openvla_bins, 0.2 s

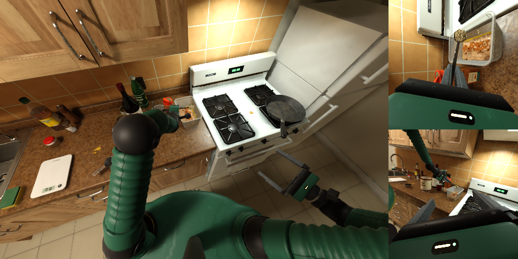R 318 140 541, -68 -56 47, 65 -76 4, 110. L -111 -130 829, -1 -43 90, -4 90 43, 10. Base. Camera 1704, 0 -57 -82

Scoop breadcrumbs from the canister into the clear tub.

128 128 128 128 128 128 255 129 125 126 159 113 159 0 128 128 128
